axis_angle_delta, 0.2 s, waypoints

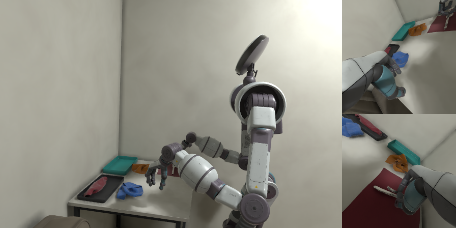R 493 -335 55, 0 -1 -100, 100 4 0, 0, tips 24 46 133, 28 67 136, 8 54 83. L 513 211 131, 0 0 -100, -83 55 0, 48, tips 21 -24 153, 30 -92 154, 6 -93 154. Base. Camera 266 1401 704, 16 -98 -14, -98 -17 6

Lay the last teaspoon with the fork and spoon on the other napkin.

right position: 0.0 0.1 0.0; rotation: -0.20 0.51 0.84 0.2; thumb: 0.0 0.3 -0.2; index: 0.1 -0.4 -0.2; middle: 0.0 0.0 0.1
left position: 0.0 0.0 0.0; gripper: 4.9; thumb: 0.0 0.0 0.0; index: 0.0 0.0 0.0; middle: 0.0 0.0 0.0
base: 0.0 0.0 0.0
